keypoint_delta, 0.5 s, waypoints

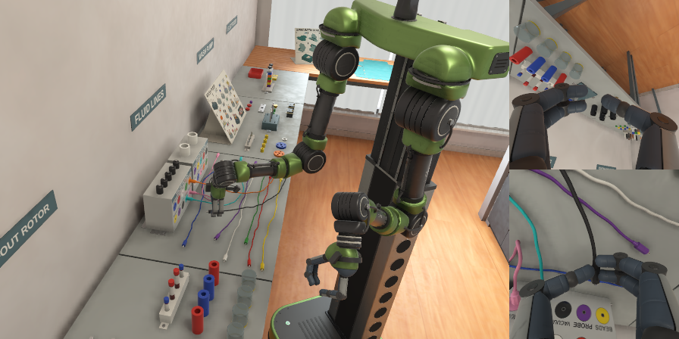R -91 992 1254, -9 100 -4, 26 -1 -97, 2, tips 0 -8 125, 12 10 130, -12 12 131. L 213 807 723, -46 88 -12, 51 15 -84, 17, tips 0 18 129, 12 -16 130, -12 -16 130. Base. Camera 1895, 4 53 85, 100 -7 0

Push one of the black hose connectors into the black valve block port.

R427511532508499506493499514t500518486i500482488m500481488 L499500500503501497499499504t500500500i500500500m500500500 B500500500
